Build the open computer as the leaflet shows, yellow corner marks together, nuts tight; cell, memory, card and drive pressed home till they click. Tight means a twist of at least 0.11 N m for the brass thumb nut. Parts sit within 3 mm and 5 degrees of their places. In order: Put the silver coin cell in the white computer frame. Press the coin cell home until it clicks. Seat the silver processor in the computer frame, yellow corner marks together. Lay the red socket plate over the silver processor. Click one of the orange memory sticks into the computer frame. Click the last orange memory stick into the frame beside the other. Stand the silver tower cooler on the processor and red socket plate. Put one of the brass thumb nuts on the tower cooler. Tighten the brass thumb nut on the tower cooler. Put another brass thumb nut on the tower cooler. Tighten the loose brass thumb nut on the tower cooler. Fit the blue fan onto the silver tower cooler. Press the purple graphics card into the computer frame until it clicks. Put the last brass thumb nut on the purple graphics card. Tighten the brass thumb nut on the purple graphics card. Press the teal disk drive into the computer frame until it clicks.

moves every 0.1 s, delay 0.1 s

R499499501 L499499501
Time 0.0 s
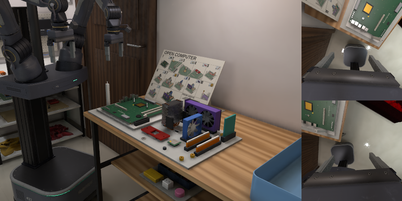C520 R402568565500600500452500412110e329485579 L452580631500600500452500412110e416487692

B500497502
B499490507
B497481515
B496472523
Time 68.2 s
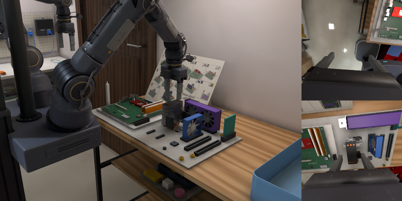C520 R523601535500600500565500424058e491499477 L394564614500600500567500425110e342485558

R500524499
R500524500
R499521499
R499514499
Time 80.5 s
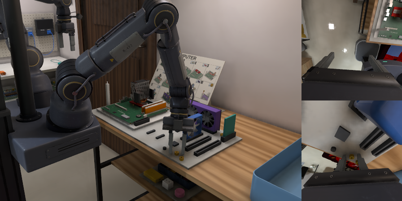C520 R522636478493592463599500483034e505513469 L394564614500600500567500425110e342485559

R499500500501500499466
hold
R499499500500500500500
hold
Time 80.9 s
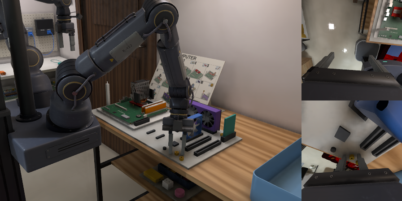C520 R522636478494593463599500484034e505513469 L394564614500600500567500425110e342485559

hold
hold
hold
hold
R498489504
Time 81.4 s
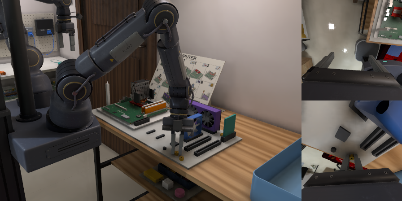C520 R522636478494593463599500484015e505513469 L394564614500600500567500425110e342485559

R495478512500499500500
R490477526500496500500
R485480540500494500500
R482482547500492500500
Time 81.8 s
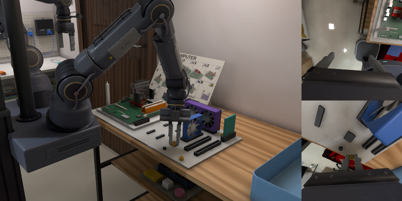C520 R519628487495593463599500487015e501508470 L394564614500600500567500425110e342485559

R482483547500490500500
R482483547500489500500e495499520
R482483546500488500500
R483483546500489500500
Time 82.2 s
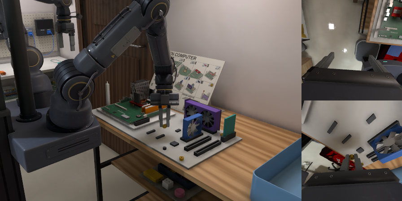C520 R512621508501593462600500503015e498506480 L394564614500600500567500425110e342486558

R482483547500489500500
R482483547500488500500
R483482547500488500500
R483482547501489500500
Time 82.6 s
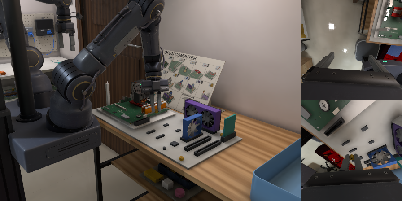C520 R504613529508592463598500521015e495506491 L394564614500600500567500425110e342486558

R482483548501489500500
R482483548500488500500
R483483547500488500500
R483482547500488500500e490510529
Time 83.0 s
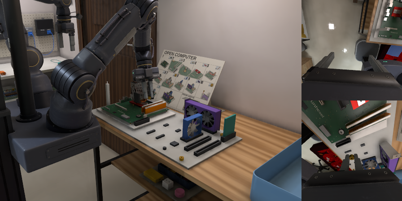C520 R497606550514593465593500538015e491508503 L394564614500600500567500425110e342486558

R483482547500488500500
R483483546501489500500
R482483548501489500500
R482483546500489500500
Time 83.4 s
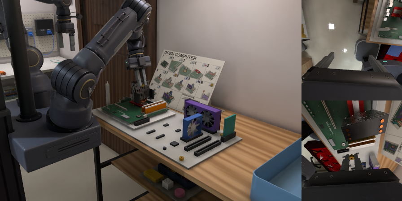C520 R489598572520593468585500553015e485513517 L394564614500600500567500425110e342485558

R482485547500490500500
R482493548501492500500
R483504545501495499500
R488524532
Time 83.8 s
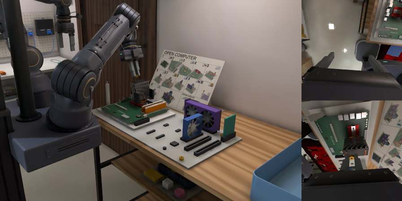C520 R481594593524593471577501564015e475521532 L393564614500600500567500425110e342485558

R493542519
R498549507
R500549501e505527509
R500538499
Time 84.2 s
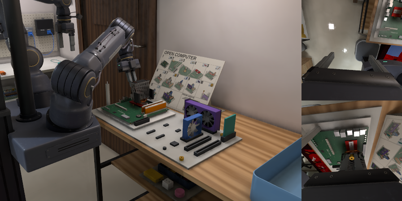C520 R478612601525592471576500565015e469534542 L394564614500600500567500425110e342486558

R500527499
R500513499
hold
hold
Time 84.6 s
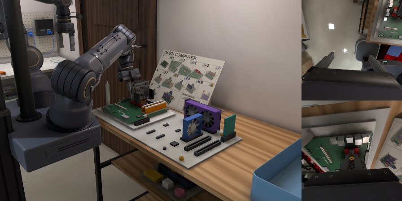C520 R478622601525593471576500565015e470541544 L394564614500600500567500425110e342485558

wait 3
R500499498
R501499497
hold
hold
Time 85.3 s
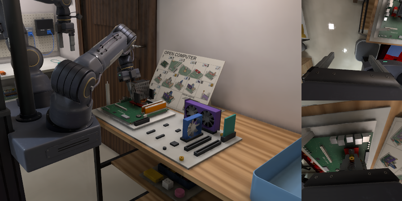C520 R479622600525593471576500565015e470541543 L394564614500600500567500425110e342485558

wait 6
R499503499500499501500
R499507500
R499509500
R500508499
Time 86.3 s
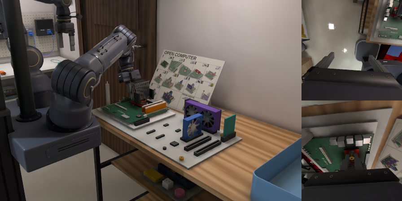C520 R478624601524593471576500565015e470542544 L394564614500600500567500425110e342485558

hold
R500500499
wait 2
R500500499
R500500499501503499500
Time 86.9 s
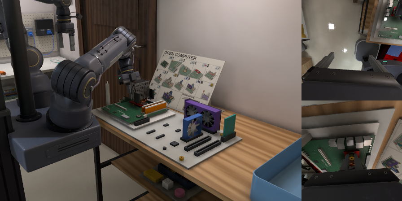C520 R478625601524593471576500565015e470543544 L394564614500600500567500425110e342485558

R500501499506519494500
R500501499510537489500
R500500499512545485500
R500500499513547483500
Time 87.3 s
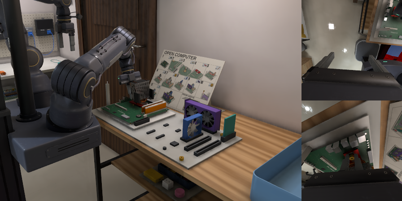C520 R478626601522593471593488534015e469543544 L394564614500600500567500425110e342485558

R500500499514547483500
R500499498513547484500e496496500
R500499498512547485500
R500499498512546485500
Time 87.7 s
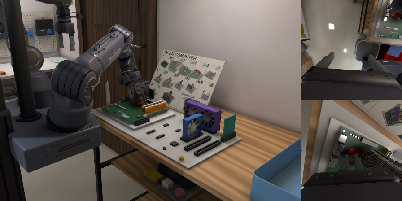C520 R479626601523593472582466454016e467540545 L394564614500600500567500425110e342486558

R499499498512546485500
R499499498512546485500
R499499499512546486500
R499499499512547486500
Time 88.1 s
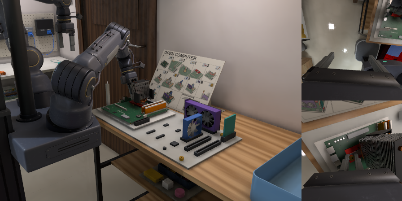C520 R479626601524593472523466409016e463539545 L394564614500600500567500425110e342486558

R499499499512547486500e494501503
R499499499512546486500
R499499499512546486500
R499499499512543487500
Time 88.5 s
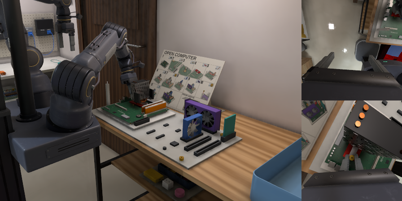C520 R479626600524593471460483410016e461538546 L394564614500600500567500425110e342486558

R500499499507526492500
R500499499502509497500
hold
R500499499500500500500
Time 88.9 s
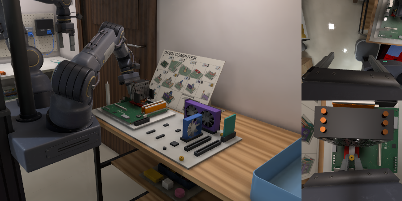C520 R479626600525593472432496427015e459538546 L394564614500600500567500425110e342486558

R500499499500500500510
R500499499500500500508
hold
hold
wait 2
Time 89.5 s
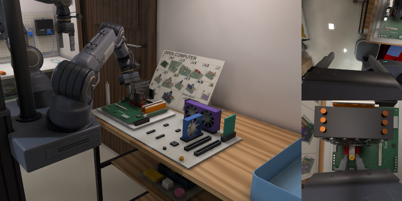C520 R478626601525593472432496427023e459537546 L394564614500600500567500425110e342486558

hold
hold
R500500499499496501500
R500500499494479507500
R500499498490461513500
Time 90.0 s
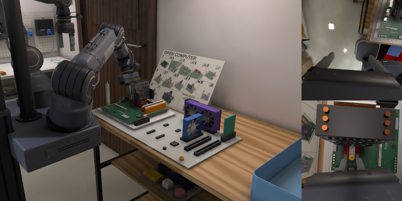C520 R478626601525592471437493422023e459538547 L394564614500600500567500425110e342486558

R500499499488452515500
R500499499487449515500e510504498
R499499499487450515500
R500499499487450515500
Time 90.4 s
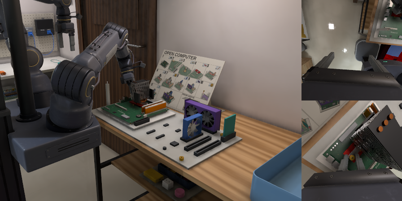C520 R479626601525593472507469405023e462539546 L394564614500600500567500425110e342486558

R500500498487450515500
R500500498486449516500
R500499499487450516500
R500499499487450515500
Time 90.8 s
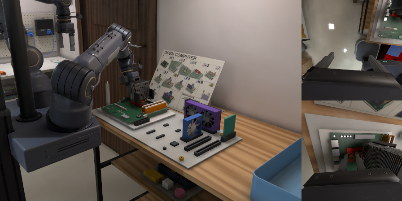C520 R478626601524593472575464445023e466540545 L394564614500600500567500425110e342486558

R500499498487449515500
R499499499487450515500e508507499
R500499499487451515500
R500500499487450515500
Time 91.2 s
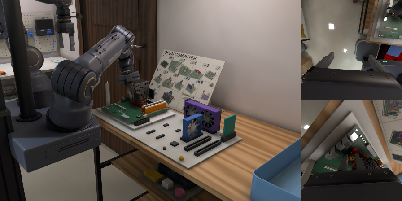C520 R478626601524593472596481520023e469542544 L394564614500600500567500425110e342486558

R500499499487449515500
R500499498487450515500
R500499498487450516500
R500499499487450516500
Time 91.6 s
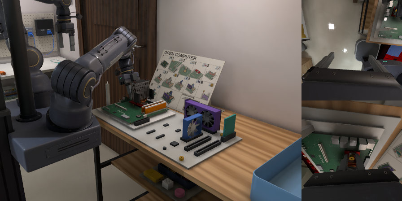C520 R478626600524593472556511582023e471543544 L394564614500600500567500425110e342486558

R500499499487449515500
R499500499487450515500e505508499
R500500499487451515500
R501499499487449515500
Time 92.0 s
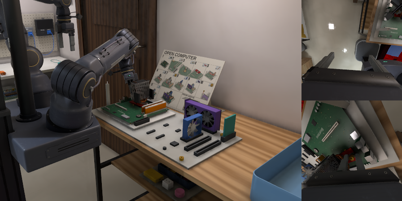C520 R478626601524593471480534592023e473545544 L393564614500600500567500425110e342486558

R500499499487450515500
R499499499487449516500
R500499499487451515500
R500499498488453514500
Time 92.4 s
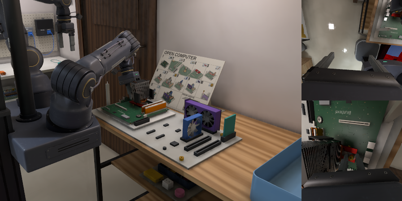C520 R478626601524593471417535544023e474547544 L394564614500600500567500425110e342486558

R500499498493470509500
R500499499498490503500
hold
R500499499500501500477
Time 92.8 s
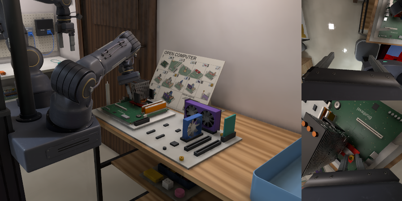C520 R478626601525593471404528508023e474547543 L394564614500600500567500425110e342486558

hold
R500500498500500500500
hold
hold
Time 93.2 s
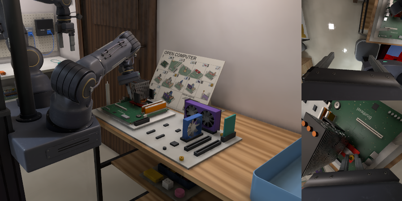C520 R478626600525593471404528508017e474548543 L394564614500600500567500425110e342486558

hold
R500499499501504499500
R500499499506521494500e501503501
R500499499511540487500
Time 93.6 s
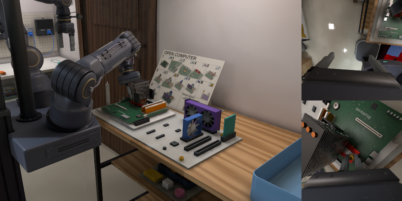C520 R478626600524593471405529515016e474548543 L394564614500600500567500425110e342486558

R500499499512548484500
R500499499513550483500
R500499499513550484500
R500499499513551484500
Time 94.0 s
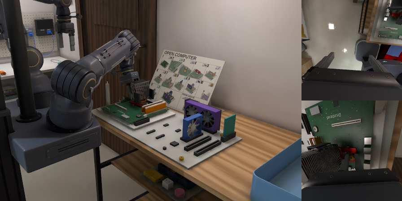C520 R479626600524593471449537577017e474547543 L394564614500600500567500425110e342486558

R500499499513550484500e497498501
R500499499513551484500
R500499499513550485500
R500499499513549484500
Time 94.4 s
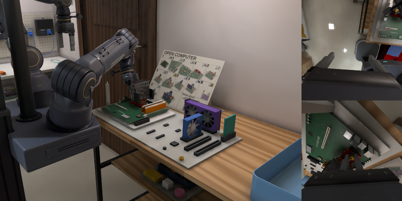C520 R479626600524593471525523594016e472545544 L394564614500600500567500425110e342486558

R500499499513551484500
R499499499513551485500
R500499499514551485500e497497501
R500499499514550483500
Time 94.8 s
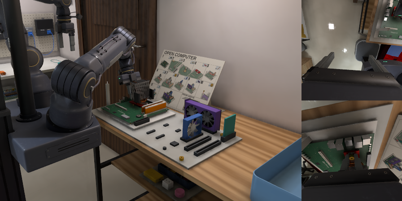C520 R478626600523593471586495551015e470543544 L394564614500600500567500425110e342486558

R500499499514550483500
R500499499514551483500
R500499499513550483500e494498502
R500499499513550483500
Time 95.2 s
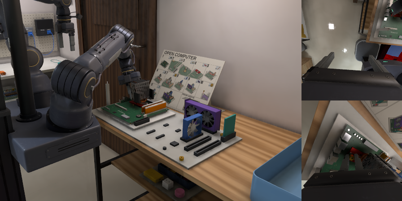C520 R478626600523593472592470476016e468541544 L394564614500600500567500425110e342486558

R500499499513549483500
R500499499513551483500
R500499499513550484500
R500499499513551484500
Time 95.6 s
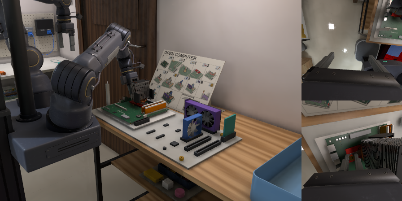C520 R479626600524593472540464416017e465540545 L394564614500600500567500425110e342486558

R500499499513549485500
R500499499513549485500e495499501
R500499499513550484500
R500499499512547485500
